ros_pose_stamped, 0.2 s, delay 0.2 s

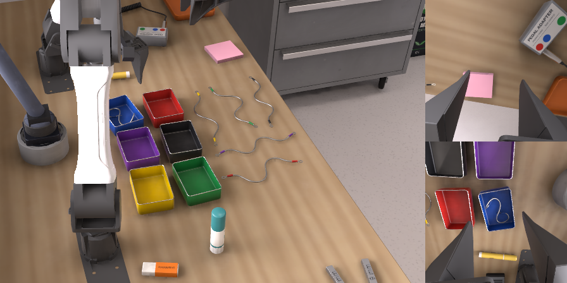R 179 28 119, 1 -6 -100, -97 -22 0, 75. L 400 292 112, -4 -3 -100, 0 100 -3, 75. Camera -12 -1057 879, 26 72 -64, 95 -32 3
right_pose: {position: {x: 0.1789, y: 0.0283, z: 0.1188}, orientation: {x: 0.781, y: -0.623, z: 0.024, w: 0.022}}
right_gripper: {position: 0.0750}
left_pose: {position: {x: 0.4001, y: 0.2919, z: 0.1119}, orientation: {x: 0.001, y: -1.000, z: 0.016, w: 0.023}}
left_gripper: {position: 0.0750}

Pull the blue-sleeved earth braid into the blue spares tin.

finished: true
